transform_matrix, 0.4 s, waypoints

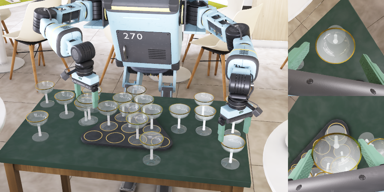R 576 -152 191, 0 -1 -100, -53 -85 0, 89. L 650 428 139, 0 0 -100, 61 -79 0, 106. Base. Camera 1907 310 960, -87 -15 -48, -17 99 -1
right matrix: 0.847 -0.531 0.001 0.576 -0.531 -0.847 -0.006 -0.152 0.004 0.004 -1.000 0.191; gripper: 0.089
left matrix: 0.792 0.611 -0.004 0.650 0.611 -0.792 -0.003 0.428 -0.005 0.000 -1.000 0.139; gripper: 0.106
base: 0.000 0.000 0.000

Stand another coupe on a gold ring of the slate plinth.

right matrix: 0.862 -0.507 0.004 0.590 -0.507 -0.862 -0.004 -0.074 0.005 0.002 -1.000 0.149; gripper: 0.085
left matrix: 0.792 0.611 -0.004 0.650 0.611 -0.792 -0.004 0.428 -0.006 0.001 -1.000 0.139
